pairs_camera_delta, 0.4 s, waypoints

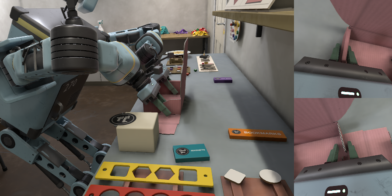R 75 44 796, 68 72 13, -21 37 -90, 29. L 125 -33 982, 65 75 13, -23 36 -90, 22. Base. Camera 349, -7 -93 -36

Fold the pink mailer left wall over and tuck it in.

R: position x=-3 y=-7 z=-5 rotation rx=+0.2 ry=+0.1 rz=+2.4 grip=+1 | L: position x=+4 y=+5 z=+2 rotation rx=-0.2 ry=+0.7 rz=-2.0 | base forward=+0 left=+0 turn_left=+0.0
